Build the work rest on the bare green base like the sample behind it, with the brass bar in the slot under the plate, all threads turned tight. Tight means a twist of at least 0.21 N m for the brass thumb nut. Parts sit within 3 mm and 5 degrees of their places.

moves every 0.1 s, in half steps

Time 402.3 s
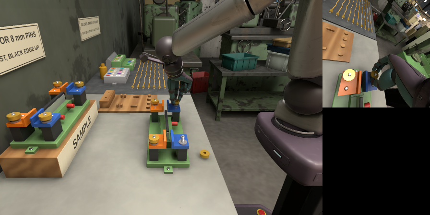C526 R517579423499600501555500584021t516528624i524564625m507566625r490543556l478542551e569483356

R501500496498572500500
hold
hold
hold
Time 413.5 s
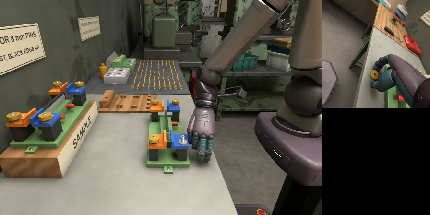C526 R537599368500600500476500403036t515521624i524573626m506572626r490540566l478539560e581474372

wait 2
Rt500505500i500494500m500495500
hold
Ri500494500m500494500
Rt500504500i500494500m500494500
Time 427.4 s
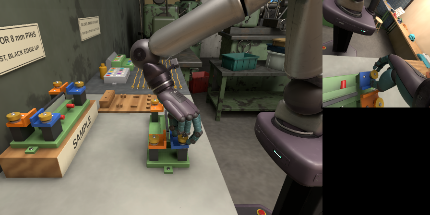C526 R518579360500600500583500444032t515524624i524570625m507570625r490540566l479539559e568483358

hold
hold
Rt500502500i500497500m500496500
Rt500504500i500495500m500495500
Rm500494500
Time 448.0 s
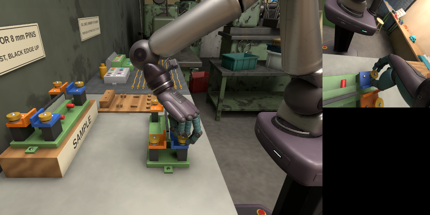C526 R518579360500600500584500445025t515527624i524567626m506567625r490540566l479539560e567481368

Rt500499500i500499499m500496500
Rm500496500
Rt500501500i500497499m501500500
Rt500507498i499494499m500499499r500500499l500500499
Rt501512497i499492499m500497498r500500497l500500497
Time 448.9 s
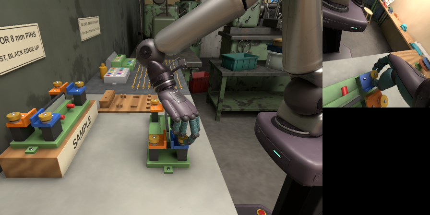C526 R518579360500600500562500421022t514528624i524565625m506565625r490540562l479539556e569479369

R504498501500644500500m500497499r500500497e578462519
R504498501500648500500t503510498r500501497l500500498
R504500501498650502500t504512497i499493498m499496498l500500498
R504500501498650502500t504514496r500501497l500500498
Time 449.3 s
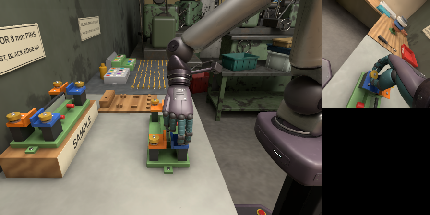C526 R518579360500600501485501401022t514527624i524564626m506564624r490541558l479540553e583473372

R504500501498646502500l500501498
R504498501498632500500i498494498r500501498
R504500501500616500500m500497499
R504500499500600500500t504513497r500501499l500501499
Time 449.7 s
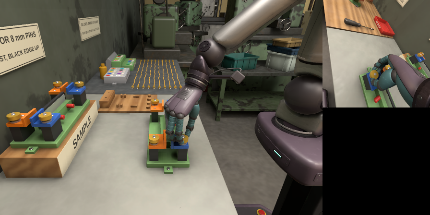C526 R519579360501600500423501436021t514528624i524565625m506564624r490541556l478541551e601469377

R502500498502576502500
R502500500500556502500
R500500500500542502500t505513497i499492498r499502500
R500500500500534500500
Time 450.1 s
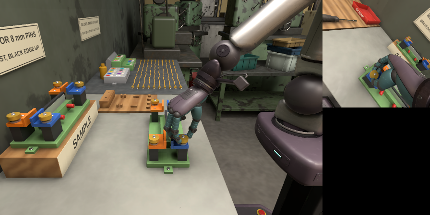C526 R519579360500600500407500464021t514529624i524565626m506565624r490543556l478542551e608468380

R500500500502532500500
R500500500500532500500
R500502498500532500500
R500500498498532500500
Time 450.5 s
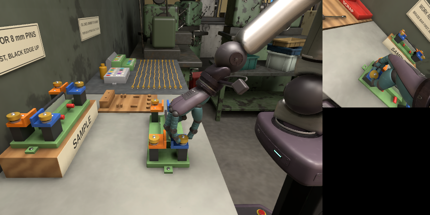C526 R519579360500600500402500480021t514529624i524565626m506565624r490543556l478542551e610468381

R500500498500534500500
R500500498500538500500
R500500500500542500500t506513497
R500500500500546500500
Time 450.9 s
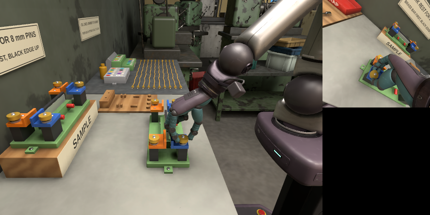C526 R519579360500600500400500501021t514529624i524565626m506565624r490543556l478542551e610468381

R500500500500550500500
R498500500500550500500
R498500498500552500500
R498500498500572500500
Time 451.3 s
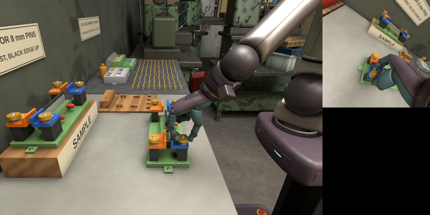C526 R519579360501600500403501524021t515529624i524565626m506565624r490543556l478542551e608468379

R498500498500602500500
R498500498502628500500e441514414
R498500498502644500500
R498500498502650500500
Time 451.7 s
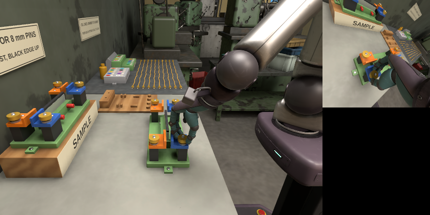C526 R519579360500600500444500583022t515528625i524565626m506564624r490543556l478542551e600470368

R498500500500650500500
R498500498500618500500
R498500498500572498500
hold
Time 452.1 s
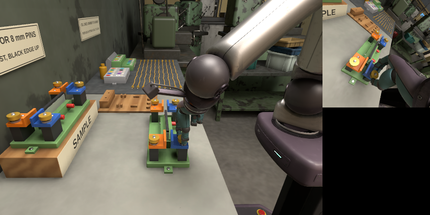C526 R518579360500600500500500600022t514528624i524565626m506565624r490543556l478542551e589475355

hold
hold
hold
R500496500t505509498i499495499m500497500
R500494502498496500500t501502500i500499500m500499500
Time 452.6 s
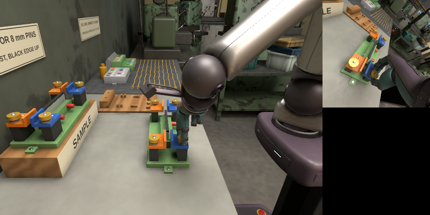C526 R518579360500600501503499600022t514528624i524565626m506566625r490543556l478542551e588476354

R500492502498472500500t500498500i500501500m500501500
R502492502498442500500t500496500i500503500m500503500
R504502503500420500500t500496500i500504500m500504500
R506512503500414500500
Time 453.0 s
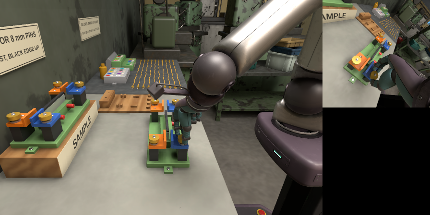C526 R518578360500600500478500598029t514525625i524568626m506569625r490543556l478542551e593473359

R506514501500434500500i500503500m500501500r500499502l500499501
R504510501t501499500r500498506l501498505
Rr500499504l500499504
hold
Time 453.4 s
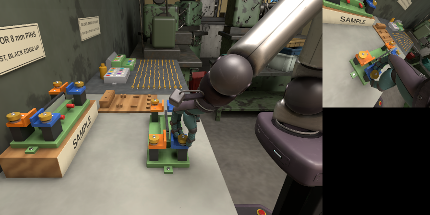C526 R519580360500600500452500588032t514523625i523570626m506570625r490542561l478540554e596471363

Ri500501500r500500502l500500502
Rr500499503l501499502
Rt501506500i500494500m501495500r500498505l501499505
hold
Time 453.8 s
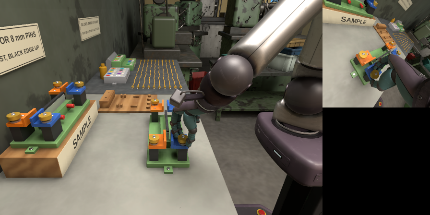C526 R519580360500600500452500587027t515525625i523568626m506568625r490541565l478539558e597471363

Rt500506500i501494500
Ri500499500m500501500
R502498502t501513496i499493498m500494498r500500499l500500499
Rt503526491i498486496m499488495r500500497l501500497
Rt504535485i497481493m499482492
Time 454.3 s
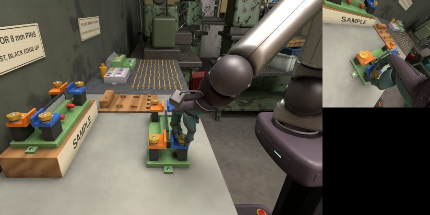C526 R518581360500600500452500587021t515529624i524564626m506566625r490540564l479539558e596471363

Rt504533485r500500497l501501497
Rt504534485i497481493m499482492r500500497l501500497
Rm499483493
Rr500500497l500500498
hold
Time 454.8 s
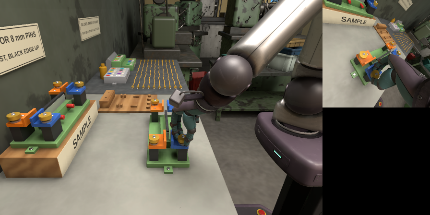C526 R518581360500600500451500587020t515530624i524563625m505565625r490540560l479540554e596471363

R502498502500524500500i497482493r500501497l500500498
R502498502500564500500
R502500502500598500500r500501498l500501498
R504500503500614500500
